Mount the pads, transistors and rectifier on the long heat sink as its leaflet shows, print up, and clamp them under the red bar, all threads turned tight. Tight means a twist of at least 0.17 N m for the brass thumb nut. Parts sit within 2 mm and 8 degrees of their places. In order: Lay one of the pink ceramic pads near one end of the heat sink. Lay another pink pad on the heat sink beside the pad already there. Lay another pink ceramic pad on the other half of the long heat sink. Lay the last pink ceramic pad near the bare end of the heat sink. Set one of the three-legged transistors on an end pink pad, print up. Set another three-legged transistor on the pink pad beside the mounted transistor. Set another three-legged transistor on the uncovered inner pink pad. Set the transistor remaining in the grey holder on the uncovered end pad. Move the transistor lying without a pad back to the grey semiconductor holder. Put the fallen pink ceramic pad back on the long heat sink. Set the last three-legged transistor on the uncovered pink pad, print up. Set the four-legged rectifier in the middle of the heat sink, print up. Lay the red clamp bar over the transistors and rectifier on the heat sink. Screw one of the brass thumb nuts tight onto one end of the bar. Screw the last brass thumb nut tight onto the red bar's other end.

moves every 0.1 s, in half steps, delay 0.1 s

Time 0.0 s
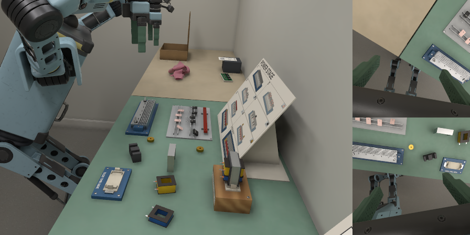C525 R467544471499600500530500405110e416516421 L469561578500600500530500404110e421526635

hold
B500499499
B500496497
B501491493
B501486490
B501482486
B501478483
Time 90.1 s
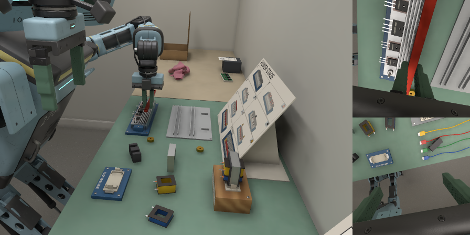C525 R449544370499600500494500400110e383516341 L468608504500600500600500493013e457546580

L464518501
L489522500
hold
hold
L500500500
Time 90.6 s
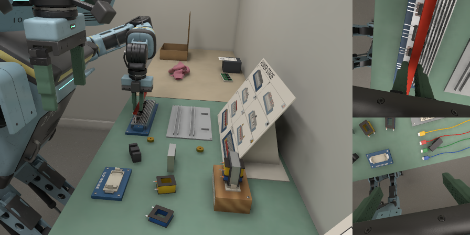C525 R449544370499600500494500400110e383516341 L461611504499600500600501493013e456546581

hold
L502492499
L504480499
L523478499
L558488499
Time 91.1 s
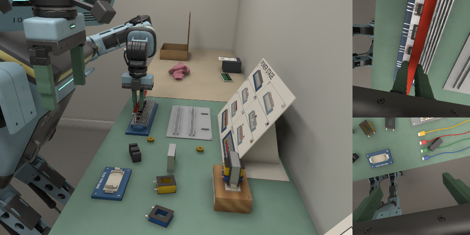C525 R449544370499600500494500400110e383516341 L461609504500600499600500493013e456546581

L589500497e513502484
L606510497
L611514497
L611516497
L611516497501500497500
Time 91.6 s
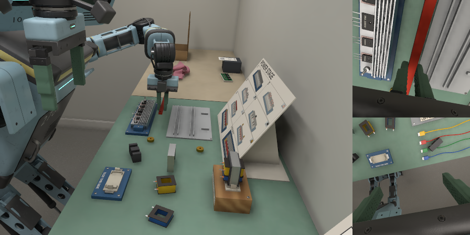C525 R449544370499600500494500400110e383516341 L487610503499600500600501493013e460548576

L611516497e529512454
L612514494e529510448
L612514494e530514441
L602524496
L585534497
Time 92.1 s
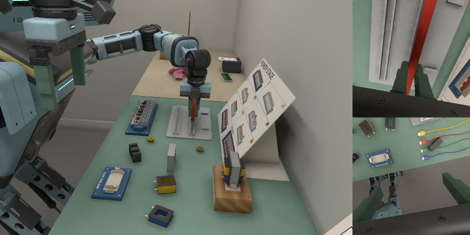C525 R449544370499600500494500400110e383516341 L517614502500600500600500493013e468552563

L556542499
L526538500
L506530500
L499518498
L499512498
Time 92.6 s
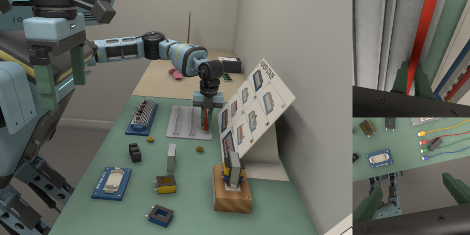C525 R449544370499600500494500400110e383516341 L527624502500600500600500493013e472559555

L500508500
hold
L500502500
L500502500500500500513
hold
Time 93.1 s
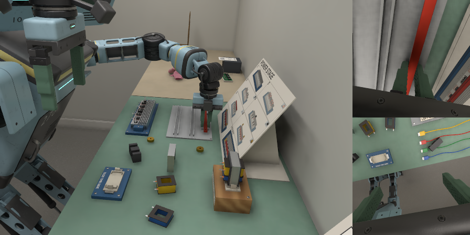C525 R449544370499600500494500400110e383516341 L527625502500600500600500493013e472560555

hold
hold
L500496500
L500492500
L500490500
L500492500
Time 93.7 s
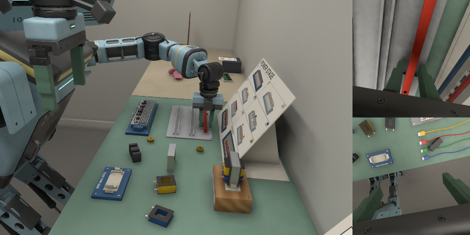C525 R449544370499600500494500400110e383516341 L527624502500600500600500493026e472559555

L500494500
hold
hold
hold
L500500500500500500482
hold
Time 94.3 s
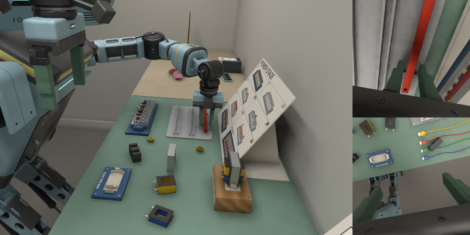C525 R449544370499600500494500400110e383516341 L527623502500600500600500493026e472559555

hold
hold
L500492500
L500480500500500500495
L483466500
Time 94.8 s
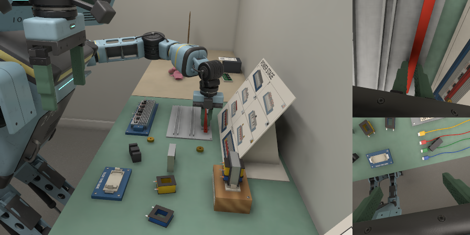C525 R449544370499600500494500400110e383516341 L527623502500600500600500493013e472559555

L456458502
L429460505
L405472503e474470553
L392482504e469474557
L386486504e469480553
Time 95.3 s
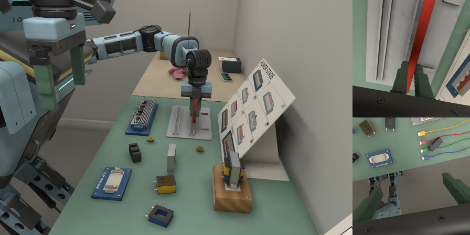C525 R449544370499600500494500400110e383516341 L513613502501600500600499493013e467552564

L386486504e469480547
L388484506
L388486506
L387484504
L392490504
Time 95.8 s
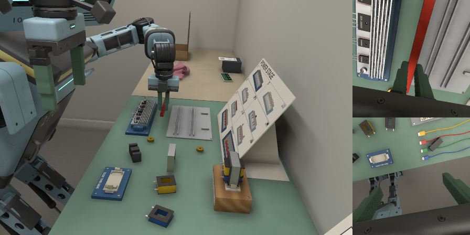C525 R449544370499600500494500400110e383516341 L482609504501600500600499493013e459547577

L402494502e482482516
L425506502e491490506
L463520500e501504502
L489524500
L500514500
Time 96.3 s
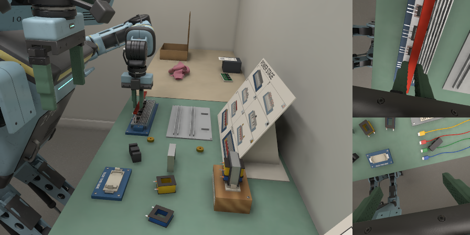C525 R449544370499600500494500400110e383516341 L460610505500600500600500493013e456545581

hold
hold
L500502500
L503508501
L501510502
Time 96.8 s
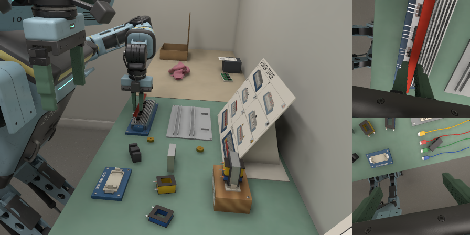C525 R449544370499600500494500400110e383516341 L460612505500600500600500493013e456546581

L501508502
L500510500
L500512500
L500512500
L500512500
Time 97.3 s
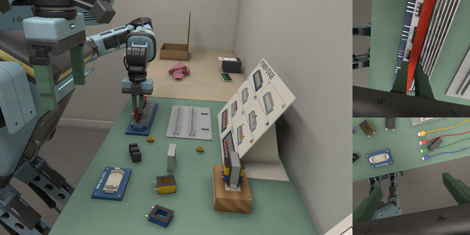C525 R449544370499600500494500400110e383516341 L460615505500600500600500493013e457548581

L500510500
L500508500
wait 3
L500500500
hold
hold
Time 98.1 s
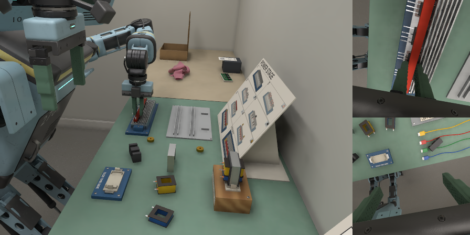C525 R449544370499600500494500400110e383516341 L461617505500600500600500493013e457549581

hold
L500500500500500500510
hold
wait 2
L500496500
L500486500
